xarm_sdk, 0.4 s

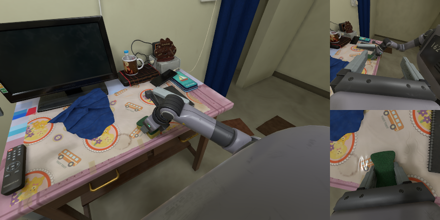R 500 -192 23, 54 16 -83, 30 -95 1, 49. L 397 121 302, 5 -98 -19, -100 -6 2, 94. Camera 129 -43 470, 63 -39 -67, -52 -85 0
right.set_servo_cartesian([500.2, -192.0, 22.5, 179.2, -34.3, 18.2])
right.set_gripper_position(442)
left.set_servo_cartesian([397.2, 121.0, 302.4, 174.6, -79.1, -81.5])
left.set_gripper_position(850)

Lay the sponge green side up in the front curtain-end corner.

right.set_servo_cartesian([498.8, -261.1, 20.6, 179.3, -33.9, 3.5])
right.set_gripper_position(427)
left.set_servo_cartesian([397.6, 120.8, 302.3, 174.4, -79.1, -81.3])
